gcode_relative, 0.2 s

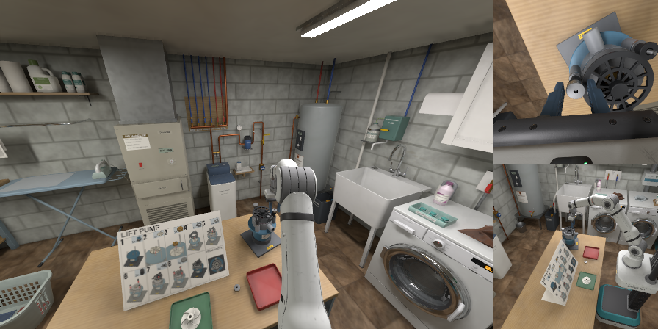R 645 -247 210, 1 0 -100, 15 99 0, 34. Base. Camera 11 121 780, 87 -29 -39, -32 -95 0

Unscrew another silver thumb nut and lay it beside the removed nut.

G91 G1 X0.4 Y-0.7 Z0.0 A0.1 B-0.1 C-0.5 S1.7
